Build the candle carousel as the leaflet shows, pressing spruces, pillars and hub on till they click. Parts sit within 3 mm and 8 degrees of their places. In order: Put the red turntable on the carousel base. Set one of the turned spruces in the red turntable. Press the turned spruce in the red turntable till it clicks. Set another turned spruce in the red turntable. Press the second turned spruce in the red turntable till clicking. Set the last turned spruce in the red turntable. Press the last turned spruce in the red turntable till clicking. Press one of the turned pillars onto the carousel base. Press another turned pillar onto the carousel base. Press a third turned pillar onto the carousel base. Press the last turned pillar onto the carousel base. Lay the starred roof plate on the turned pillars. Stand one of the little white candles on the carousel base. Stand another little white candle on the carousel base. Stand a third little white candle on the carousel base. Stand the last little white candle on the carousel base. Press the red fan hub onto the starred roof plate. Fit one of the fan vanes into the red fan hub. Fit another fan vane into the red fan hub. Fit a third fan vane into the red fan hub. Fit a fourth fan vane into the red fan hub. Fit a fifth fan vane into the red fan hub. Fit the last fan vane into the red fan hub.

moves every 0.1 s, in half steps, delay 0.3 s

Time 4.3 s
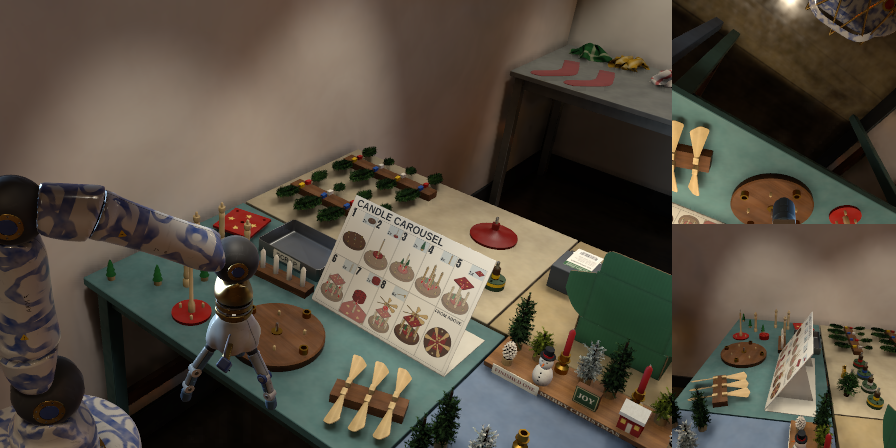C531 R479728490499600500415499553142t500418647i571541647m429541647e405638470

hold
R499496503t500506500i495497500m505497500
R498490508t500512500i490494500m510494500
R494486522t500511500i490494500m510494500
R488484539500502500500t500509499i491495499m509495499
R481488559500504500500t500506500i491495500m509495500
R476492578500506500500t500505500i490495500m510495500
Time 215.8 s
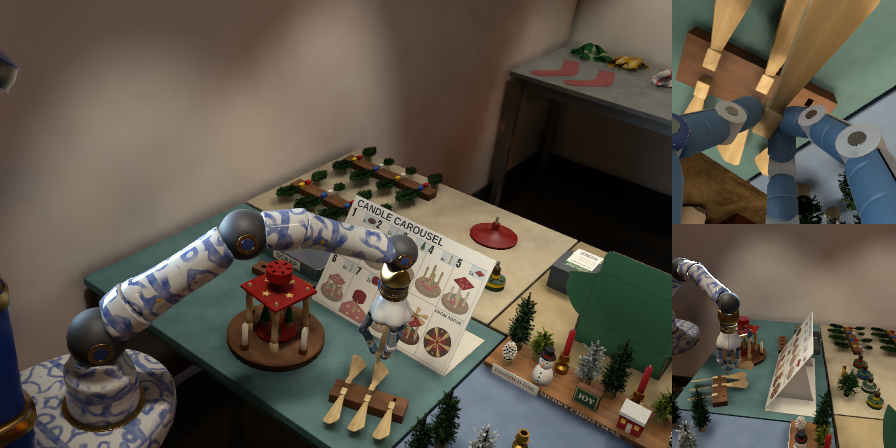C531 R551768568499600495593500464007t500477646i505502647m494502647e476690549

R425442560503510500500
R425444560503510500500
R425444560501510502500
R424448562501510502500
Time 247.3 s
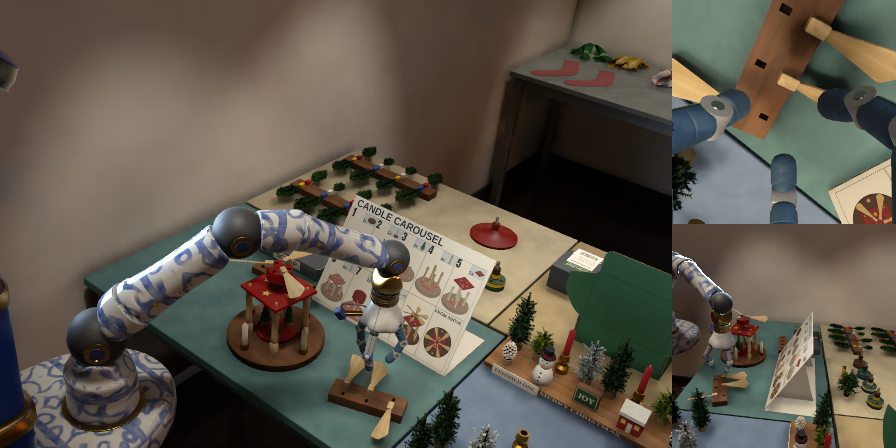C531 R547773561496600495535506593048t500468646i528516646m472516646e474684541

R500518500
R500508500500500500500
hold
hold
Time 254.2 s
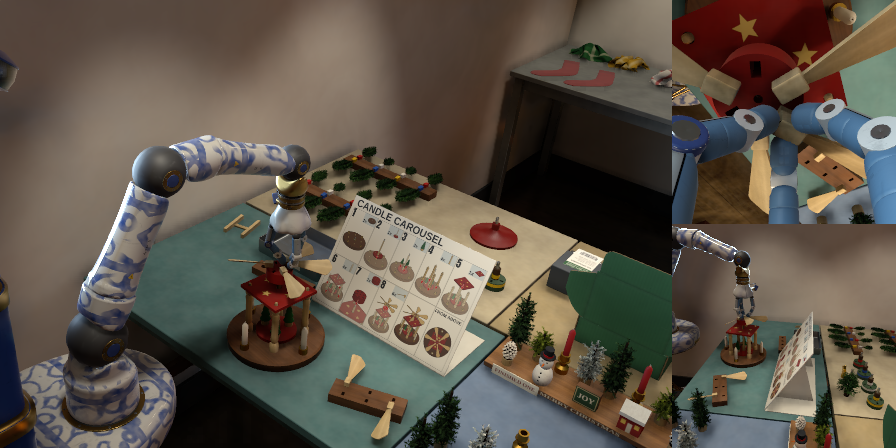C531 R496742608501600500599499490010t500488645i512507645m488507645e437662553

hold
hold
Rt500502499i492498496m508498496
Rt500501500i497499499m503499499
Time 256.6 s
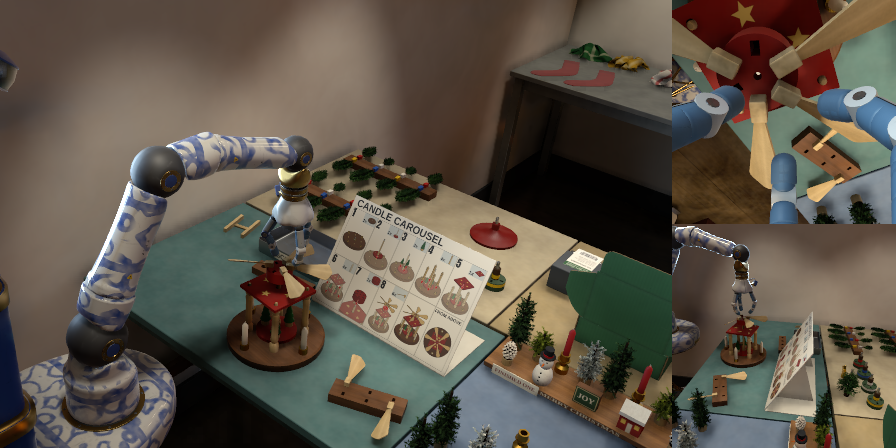C531 R497736606501600500599499489050t500464647i527516647m473516646e437662552

R568518424498528501500
R570532426497530500500
R568540427497530500500
R563550431496528501500
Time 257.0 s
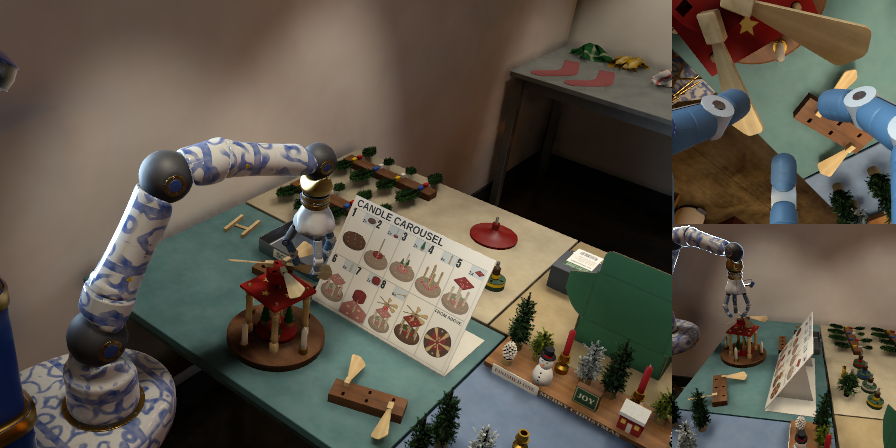C531 R511734591500600500596500472047t500468647i527516647m473516646e441663549

R560562436496528501500
R550574446497528500500
R543584453497530500500
R532592466497530500500
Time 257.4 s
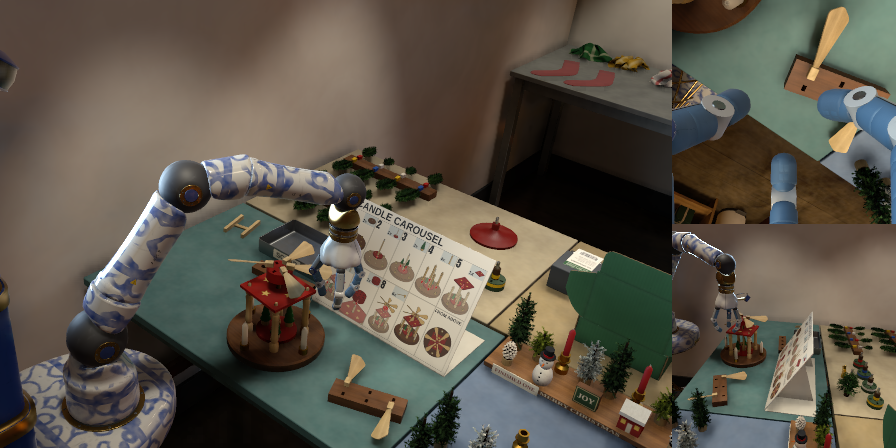C531 R525744576498600497587500452047t500468647i527516647m473516646e450667549

R521598477497528500500
R509590488499522498500
R503580498499518498500
R500562500499510498500
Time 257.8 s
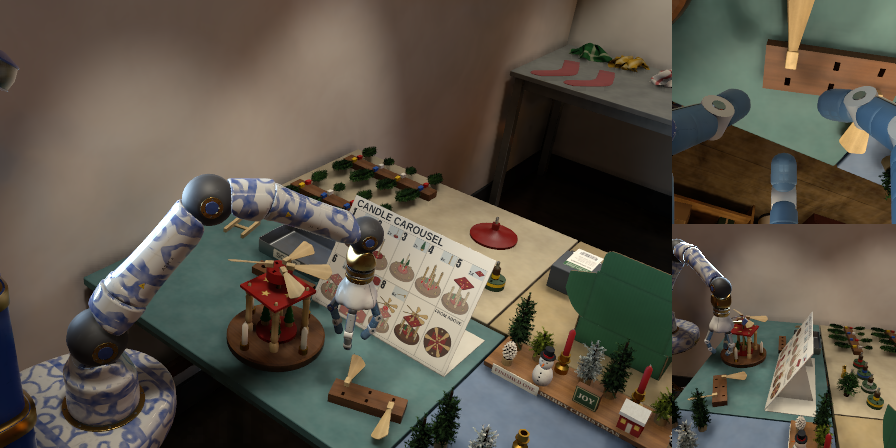C531 R534763566497600496574500433047t500468647i527516647m473516646e460674551

R500546500
R500530500
R498518501
R498508501
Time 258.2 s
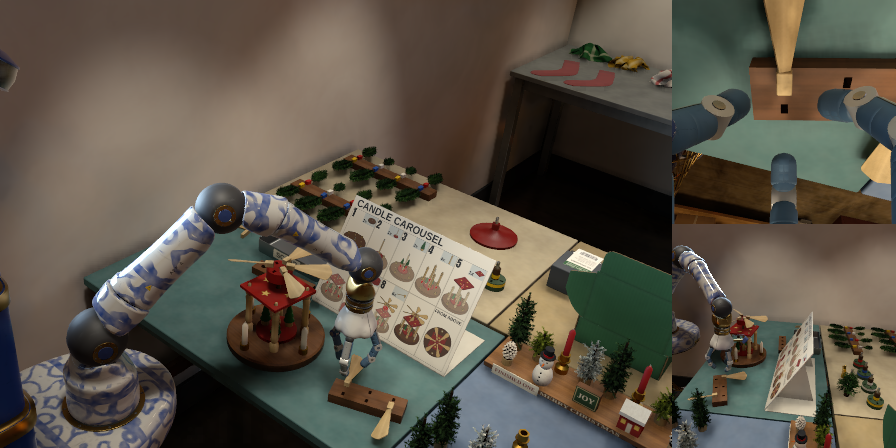C531 R535780565496600495567499425047t500468647i527516647m473516646e465679554

R500502500500502500500
hold
hold
R500506500t500504500i498498500m502499500
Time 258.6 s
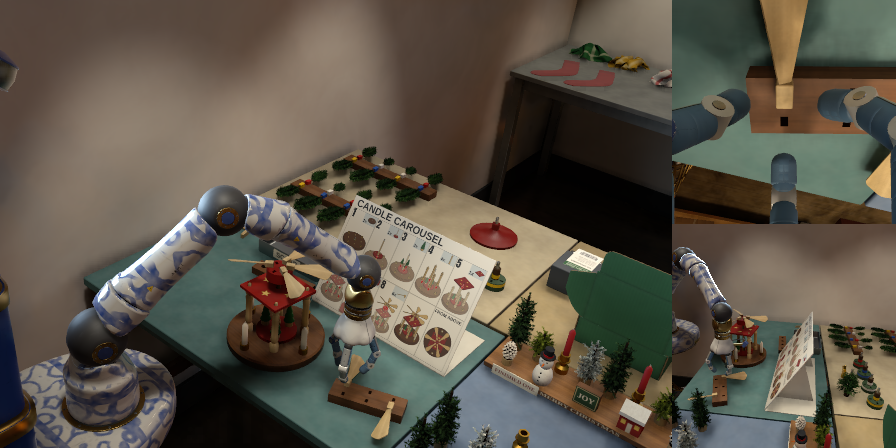C531 R534783566497600495566499425047t500468647i527516647m473516646e466681555

R500516500t500509500i493496500m507496500
R500524500500498500500t500513500i490494500m510494500
R498528501t500513500i489494500m510494500
R498524501t500506500i490494500m510494500
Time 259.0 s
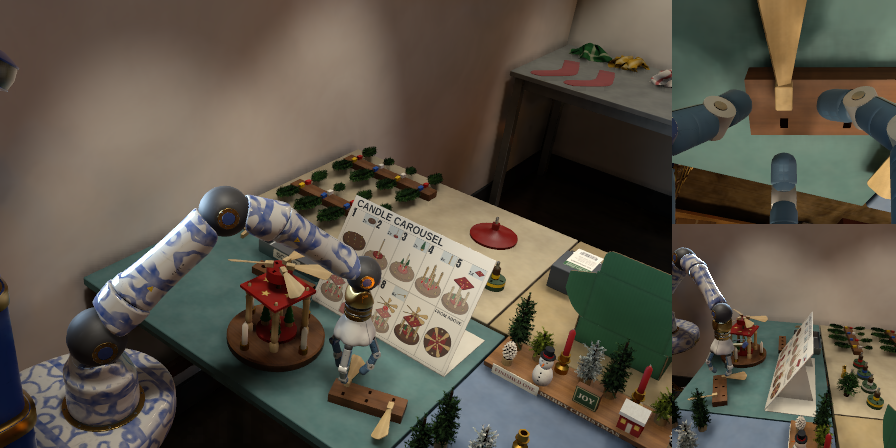C531 R535784566497600495566499425044t500471647i526515647m474515646e466681555

R500520500499500498500t500505500i495497500m504498500
R502516499i496498500m504498500
R500510500t500505498i496498498m504498498
R500504500t500507496i492495495m508496496
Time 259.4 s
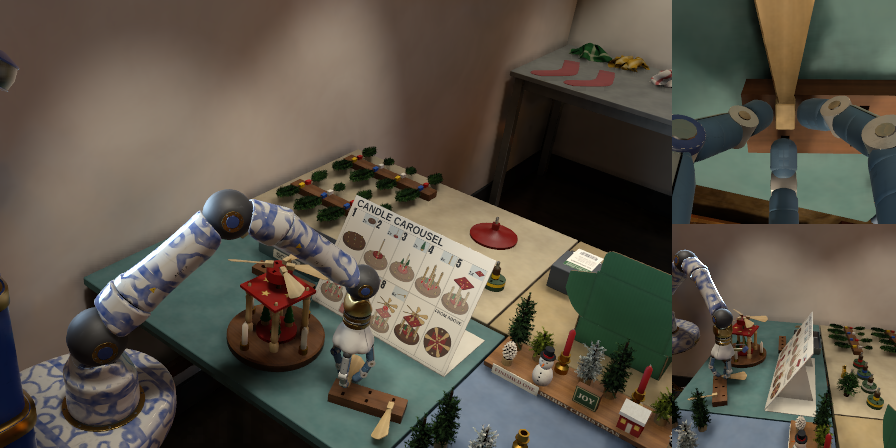C531 R534790566497600495567498425017t500483647i515508647m485508647e468684556

Rt500509495i489493493m510494494
hold
Rm508496496
Rt500505498i495494497m504498498
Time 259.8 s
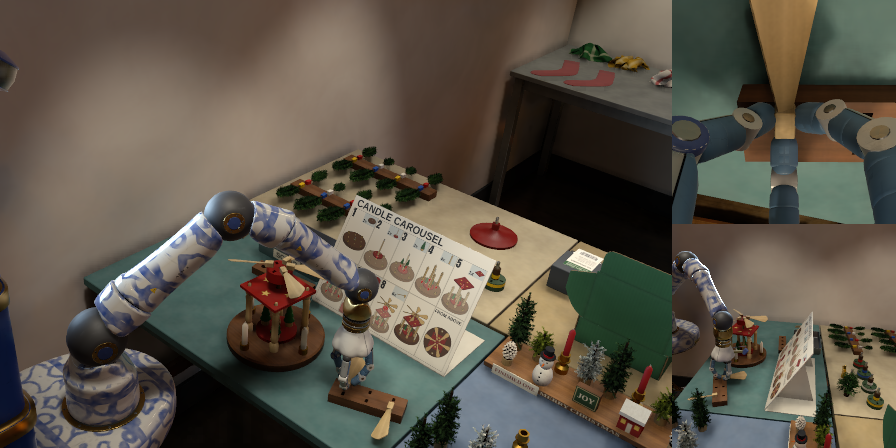C531 R534792566497600495567498425012t500486646i512508646m488507646e469685556

hold
hold
hold
hold
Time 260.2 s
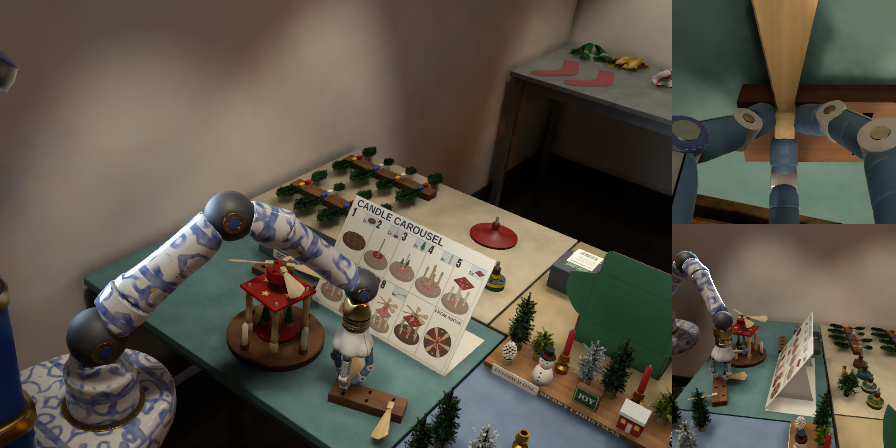C531 R534792565497600495567498425011t500486646i512508646m489506645e469685556

hold
R500490500
R500478500
R500460500
R500444500500498500500
R500422500501494502500t500506497i495493496m504499498
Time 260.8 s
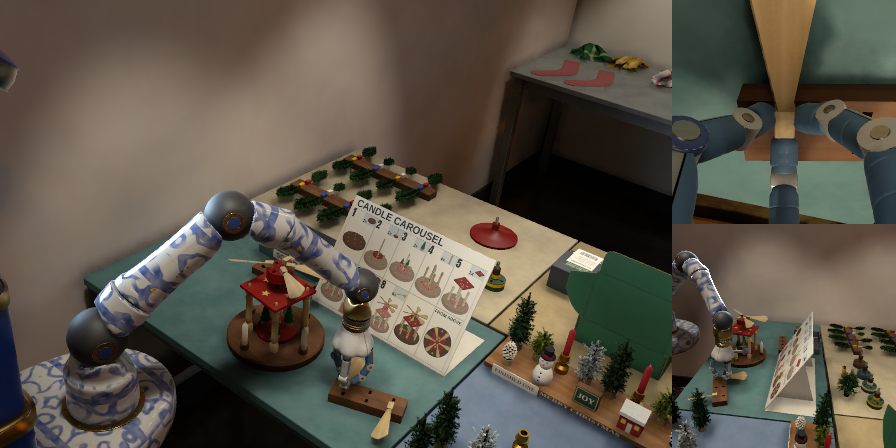C531 R535791565497600495567498425011t500486646i512508646m489506645e468684556

R500404500501488502500
R500394500501482502500t500507497i494492496m504498498
R497392502501476502500t500508497i492492495m505497498
R488396511501474502500t500509496i491492494m506496497
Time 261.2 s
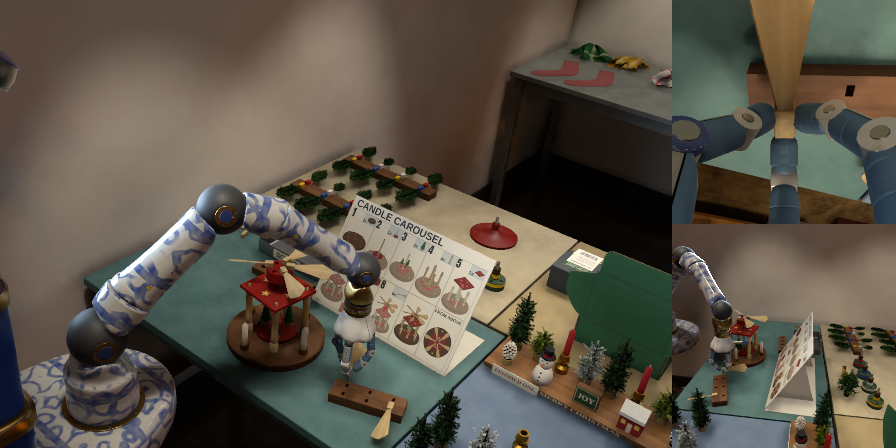C531 R535779566497600495568498427011t500486646i512508646m489507645e465679554

R478396521503474500500
R463406535503474500500i491491494
R451418549501474502500
R444432559501474502500
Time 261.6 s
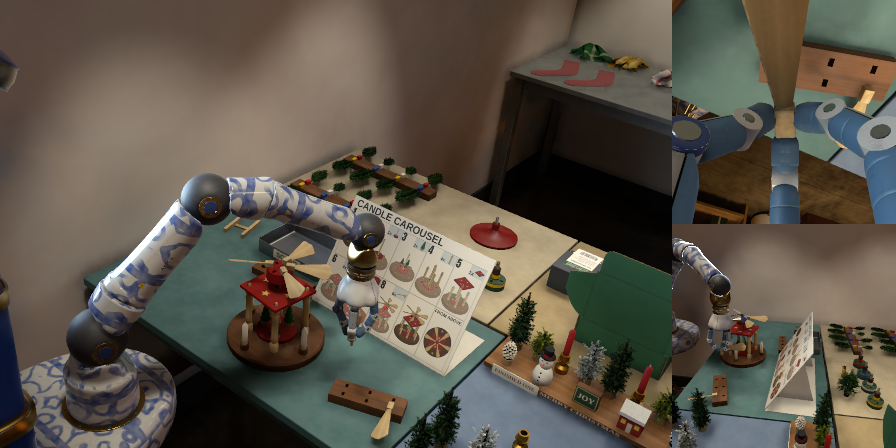C531 R534755567498600496579499439011t500487646i513507646m490507645e458672550

R437446566501474502500
R431456571501476502500
R428466574503476500500
R426476575503474500500
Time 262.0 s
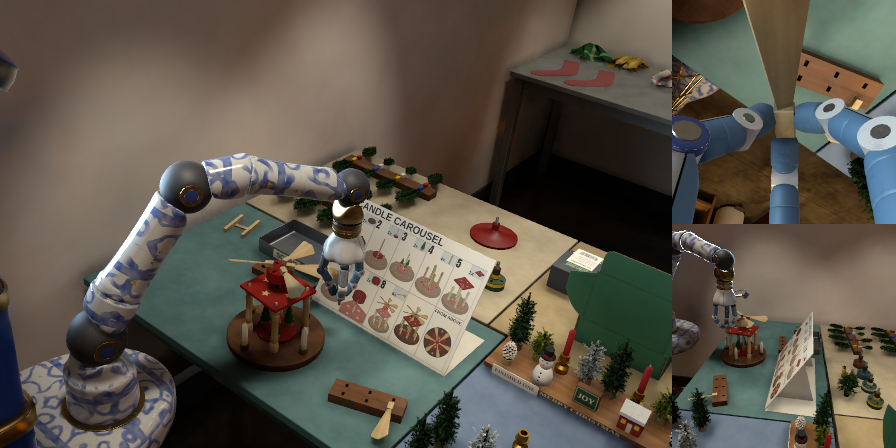C531 R524737577499600497590500456010t500487646i512507646m490507645e449666549

R424486576501474502500m504497497
R427498576501476502500
R429506572503480500500
R440516560503486500500
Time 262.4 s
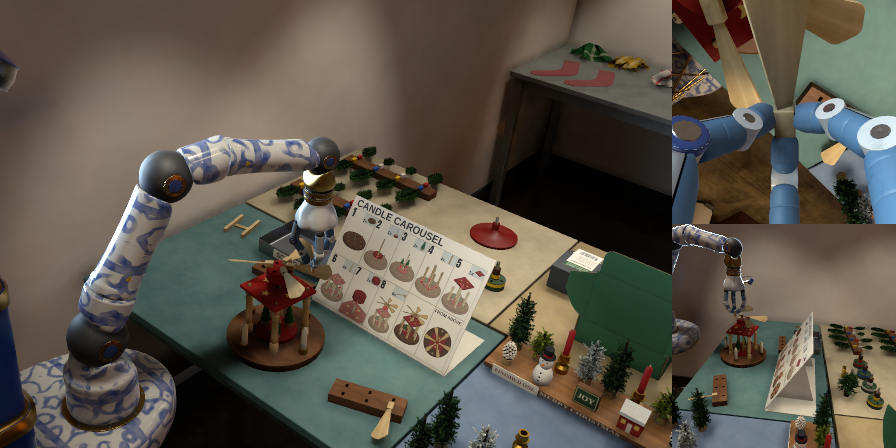C531 R508729593499600498597500475010t500487646i512507646m490507645e440662549

R456524545501492502500
R474532529
R488534514
R495526504t501509495m504497499
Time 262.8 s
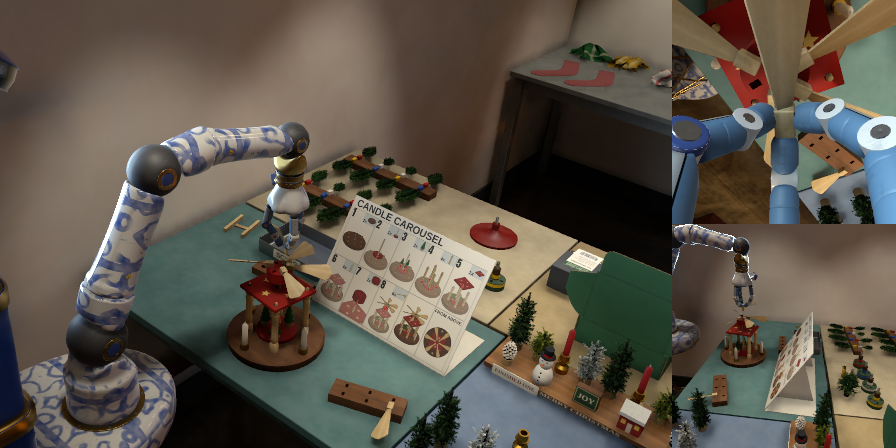C531 R493730608500600499599500490011t500487646i512507646m490506644e435661552

R498516501
R500508500
hold
hold
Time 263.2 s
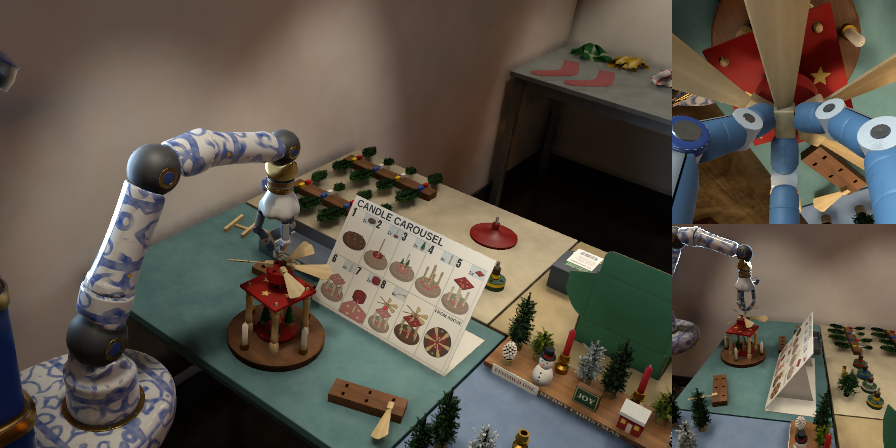C531 R489737612499600499600501491011t500487646i512507646m489507645e434662554

hold
R502500499500502500500
R503502500497506500500
R503504500497506500500
R501504502497504500500
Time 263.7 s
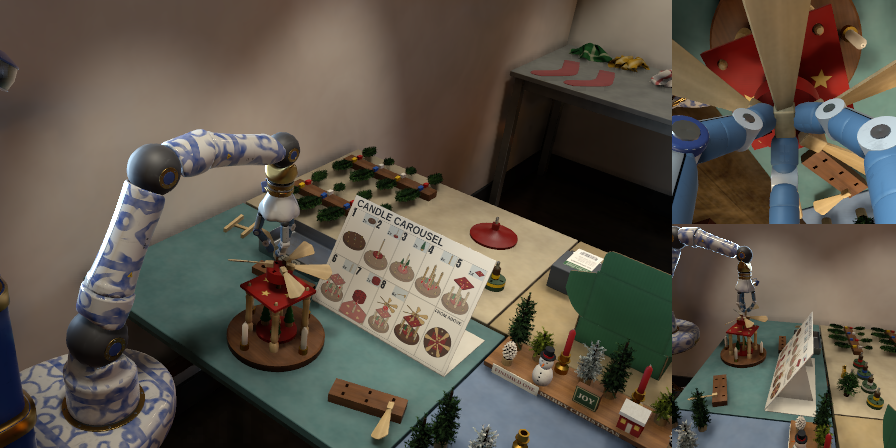C531 R489738612499600499600501491011t500487646i512507646m490507645e434662554

R500504500
R500506500
R500510500
R500512500
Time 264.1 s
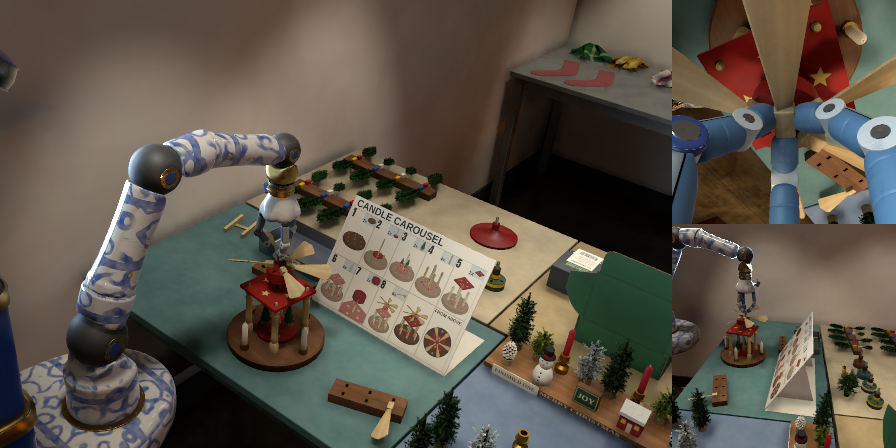C531 R489739612499600498599501487011t500487646i512507646m490507645e435663555

R500512500
R500512500
R500512500
R500512500t501509496m503497498
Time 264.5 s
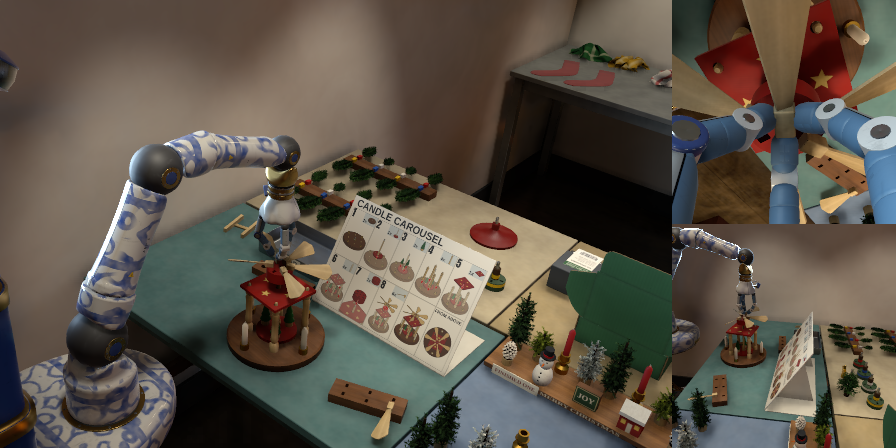C531 R489741612499600497599501487011t500487646i512507646m490507645e435663555

R500510500
R500508500
R500504500
hold
